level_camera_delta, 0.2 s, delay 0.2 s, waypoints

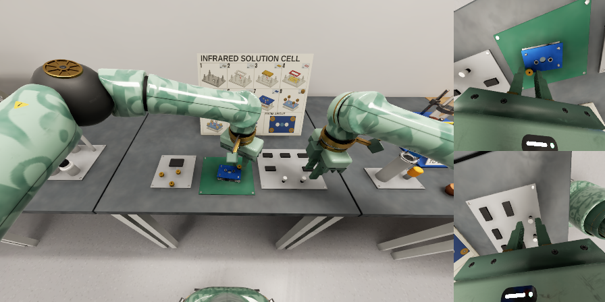R 254 393 265, 0 100 1, -1 1 -100, 24. L 41 413 304, 1 100 0, -85 1 53, 22. Base. Head 1 49. Camera 461, 0 75 66, 100 0 0

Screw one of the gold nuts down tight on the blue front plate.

R500500500499501501500 L500500500500500500500 B500500500
